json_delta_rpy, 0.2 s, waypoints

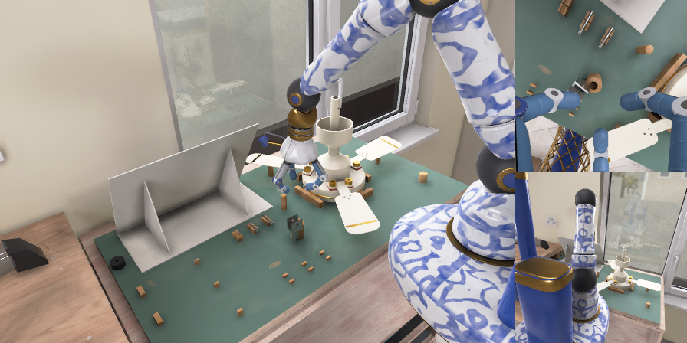R 463 163 178, 9 4 -100, 7 -100 -3, 49, tips 0 -34 135, 28 16 133, -27 15 133. Base. Camera -175 692 733, 72 -47 -52, -58 -81 -8

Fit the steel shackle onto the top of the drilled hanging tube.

{"arm": {"position": {"x": -8.6, "y": 17.7, "z": -26.4}, "rotation": {"roll": -0.2, "pitch": -0.5, "yaw": 4.5}, "grip": 0.30, "thumb": {"thumb_x": 0.0, "thumb_y": 3.6, "thumb_z": -2.6}, "index": {"index_x": -2.9, "index_y": -2.2, "index_z": -0.6}, "middle": {"middle_x": 2.6, "middle_y": -1.0, "middle_z": -0.3}}, "base": {"forward": 0.0, "left": 0.1, "turn_left": 0.0}}
